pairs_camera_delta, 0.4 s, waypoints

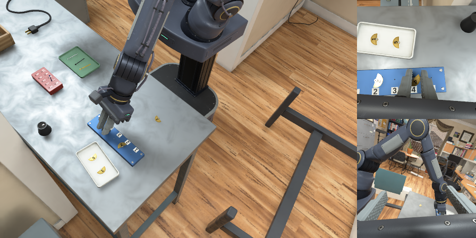R -284 -459 803, 81 56 -16, -45 42 -79, 110. L -225 27 851, -45 72 53, -66 -67 34, 15. Camera 791, 11 -52 -85

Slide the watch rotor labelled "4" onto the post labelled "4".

L: position x=-1 y=+1 z=+1 grip=-4
